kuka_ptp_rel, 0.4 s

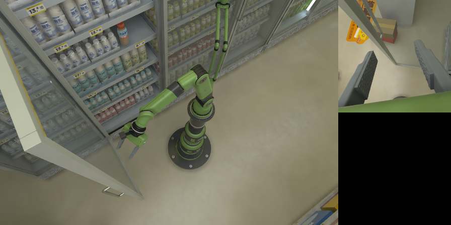R joints -47 11 99 15 31 136, 327 405 118, 35 63 -70, 90 -43 7, 63. Camera 71 613 1167, 8 -39 -92, -98 -21 0

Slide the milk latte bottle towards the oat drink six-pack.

PTP_REL {A1 9.20, A2 -6.19, A3 11.73, A4 6.10, A5 -11.05, A6 1.60}
